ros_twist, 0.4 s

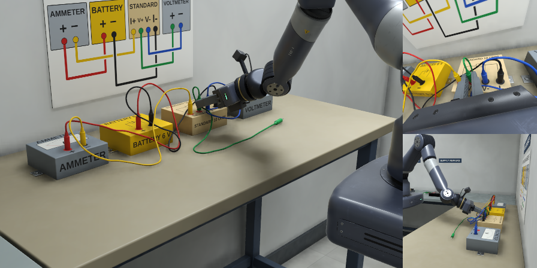R 713 -175 76, 89 19 -40, 21 -98 0, 10. Camera -202 862 472, 63 -71 -33, -75 -66 1

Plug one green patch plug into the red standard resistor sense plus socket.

twist: {linear: {x: -0.002, y: 0.001, z: -0.020}, angular: {x: 0.00, y: 0.00, z: 0.00}}
gripper: {position: 0.000}
